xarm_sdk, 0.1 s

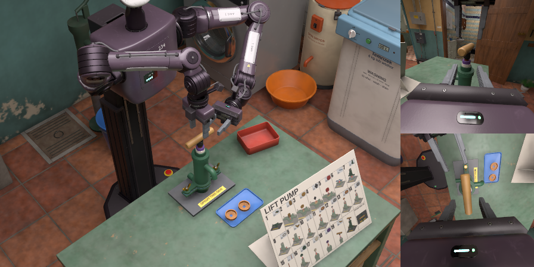R 431 -93 333, 0 -1 -100, 99 -11 0, 56. L 416 -4 258, 16 -99 -1, -99 -16 0, 46. Base. Camera 1274 -976 1547, -48 51 -71, 74 67 -3
right.set_servo_cartesian([431.1, -93.1, 333.2, 179.9, 0.3, 83.7])
right.set_gripper_position(429)
left.set_servo_cartesian([416.0, -3.5, 258.5, -177.5, -89.6, -83.3])
left.set_gripper_position(357)
base.move(0.0, 0.0, 0.0)

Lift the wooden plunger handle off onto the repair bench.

right.set_servo_cartesian([431.4, -92.8, 327.5, 180.0, 0.1, 83.7])
left.set_servo_cartesian([416.0, -3.4, 258.5, -177.4, -89.6, -83.4])
base.move(-0.2, -0.1, 0.0)
